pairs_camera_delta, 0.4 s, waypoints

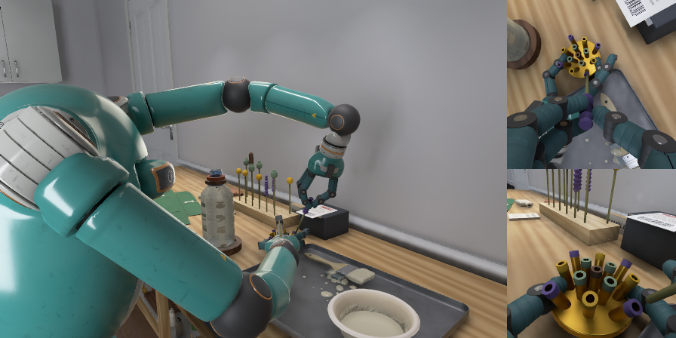R 81 204 1027, 6 1 100, 98 -16 -6, 73, tips 0 -32 144, 12 76 146, -12 39 148. L 152 86 921, -23 84 49, 97 18 15, 1, tips 0 8 145, 12 -11 146, -12 -8 146. Base. Camera 447, -3 -98 -21

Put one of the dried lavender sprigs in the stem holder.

R: position x=+0 y=+2 z=+0 grip=-15 thumb thumb_x=+0 thumb_y=+13 thumb_z=-2 index index_x=+0 index_y=+0 index_z=+0 middle middle_x=+0 middle_y=-23 middle_z=-5 | L: position x=+0 y=+0 z=+0 grip=-1 thumb thumb_x=+0 thumb_y=-5 thumb_z=-2 index index_x=+0 index_y=+5 index_z=-2 middle middle_x=+0 middle_y=+1 middle_z=+0
